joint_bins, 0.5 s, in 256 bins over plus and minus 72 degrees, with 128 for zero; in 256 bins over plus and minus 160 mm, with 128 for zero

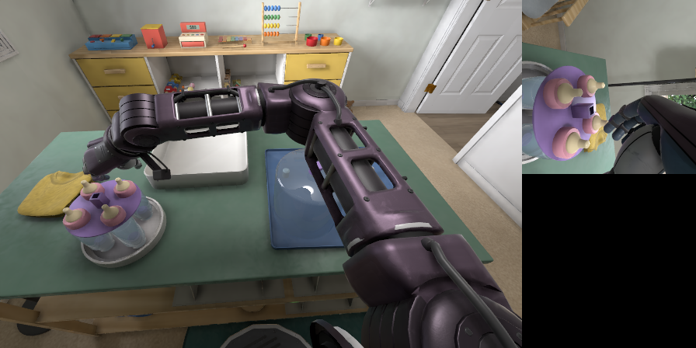R joints 96 19 -90 99 69 -47 -14, 532 120 221, 58 3 -81, -4 100 1, 50, tips 13 8 105, 18 71 106, 3 71 105, -11 71 102, -23 73 92. Torso joints 589. Base. Head -24 47. Camera 125 -33 545, 62 -27 -73, -40 -92 0

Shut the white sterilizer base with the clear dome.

131 165 131 163 128 119 140 159 128 128 128 128 128 128 128 128 128 128 128 128 128 128 128 128 128 128 128 128 128
